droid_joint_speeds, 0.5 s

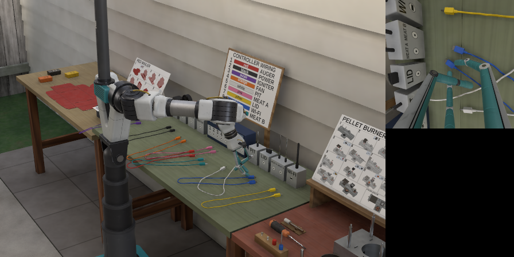R joints 100 54 -120 107 -119 66 92, 553 -299 37, 37 -21 -91, -79 44 -42, 50, tips 0 54 154, 17 10 200, -18 10 200. Torso joints 417. Base. Camera -908 -2318 1330, 46 80 -40, 87 -50 0

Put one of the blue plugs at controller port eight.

[-0.05, -0.02, 0.00, -0.04, -0.03, -0.03, 0.01, 0.72, 0.000, 0.000, 0.000, 0.000, 0.000, 0.000, 0.000, 0.000, 0.000, 0.000, 0.000, 0.000, 0.000]
